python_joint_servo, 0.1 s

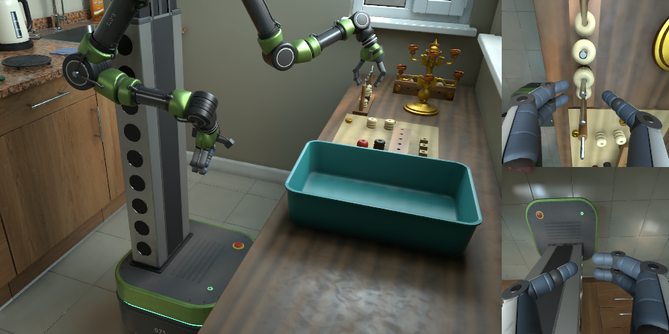R joints -4 -46 130 40 -91 91, 141 -145 743, -13 -1 -99, 6 -100 1, 19, tips 0 -19 130, 12 18 131, -12 17 130. L joints 44 23 90 29 -84 136, 521 573 872, 0 0 -100, 100 -7 0, 49, tips 0 34 145, 12 -32 146, -12 -33 147. Torso joints 583. Base. Camera 680 -1215 1376, -30 83 -46, 94 35 3
right.servo_j([-0.071, -0.801, 2.268, 0.694, -1.584, 1.594])
right.gripper.move(0.019)
right.move_thumb(0.000, -0.019, 0.130)
right.move_index(0.012, 0.018, 0.131)
right.move_middle(-0.012, 0.017, 0.130)
left.servo_j([0.765, 0.404, 1.574, 0.499, -1.475, 2.382])
left.gripper.move(0.049)
left.move_thumb(0.000, 0.034, 0.145)
left.move_index(0.012, -0.032, 0.146)
left.move_middle(-0.012, -0.033, 0.147)
torso.move(0.583)
base.move(0.000, 0.000, 0.000)

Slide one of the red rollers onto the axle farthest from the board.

right.move_index(0.012, 0.018, 0.130)
right.move_middle(-0.012, 0.018, 0.130)
left.servo_j([0.681, 0.358, 1.727, 0.506, -1.579, 2.419])
left.gripper.move(0.052)
left.move_thumb(0.000, 0.035, 0.145)
left.move_index(0.012, -0.034, 0.146)
left.move_middle(-0.012, -0.034, 0.147)
